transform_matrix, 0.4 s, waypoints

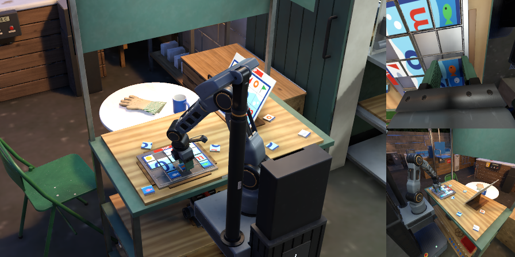R 371 128 74, 0 -21 -98, -100 -2 0, 45. Base. Camera -1122 898 1419, 72 -39 -57, -48 -88 -1
matrix: 0.025 -1.000 0.003 0.371 -0.978 -0.025 -0.209 0.128 0.209 0.003 -0.978 0.074; gripper: 0.045
base: 0.000 0.000 0.000

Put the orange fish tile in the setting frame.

matrix: -0.012 -1.000 -0.007 0.366 -0.977 0.014 -0.211 0.128 0.211 0.005 -0.977 0.070; gripper: 0.036
